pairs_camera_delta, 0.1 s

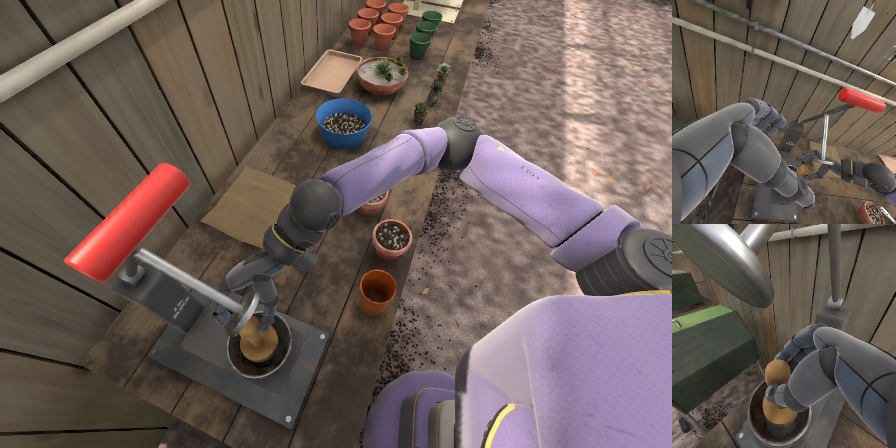R -129 147 451, -2 96 27, -100 -2 -1, 26, tips 17 17 105, 26 59 106, 7 59 106. L -97 169 169, 14 -40 90, 99 0 -16, 83, tips 17 11 104, 26 -92 107, 7 -92 107. Camera 741, 2 -54 -84

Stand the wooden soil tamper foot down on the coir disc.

R: position x=-1 y=+11 z=+17 rotation rx=-0.1 ry=+0.0 rz=+0.1 grip=-15 thumb thumb_x=+2 thumb_y=+15 thumb_z=-3 index index_x=+0 index_y=-11 index_z=-4 middle middle_x=+0 middle_y=-6 middle_z=-2 | L: position x=+0 y=+0 z=+0 rotation rx=+0.0 ry=+0.0 rz=+0.0
